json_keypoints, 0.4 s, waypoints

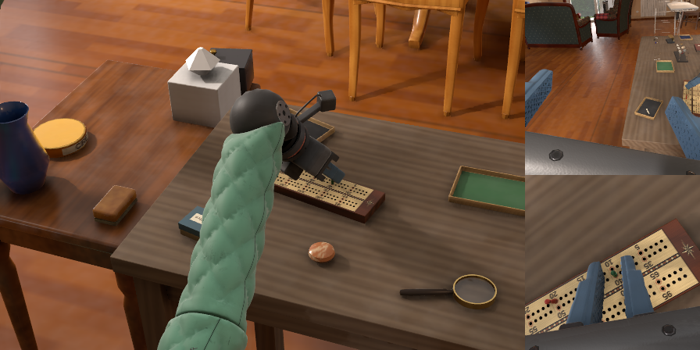R 942 -99 43, 63 13 -77, 20 -98 0, 18. L 764 403 311, 80 -60 -7, -59 -75 -30, 110. Camera 386 -1096 875, 32 74 -59, 90 -44 -6
{"right": {"points": [866.9, -114.2, 134.8, 938.6, -80.1, 42.8, 946.3, -117.3, 42.9]}, "left": {"points": [668.0, 474.8, 319.1, 725.4, 354.2, 290.9, 802.0, 451.6, 330.4]}}

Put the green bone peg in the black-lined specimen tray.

{"right": {"points": [866.2, -114.3, 132.7, 939.9, -89.0, 40.9, 944.0, -108.6, 40.9]}, "left": {"points": [667.7, 474.6, 319.3, 725.1, 354.1, 291.1, 801.7, 451.4, 330.8]}}
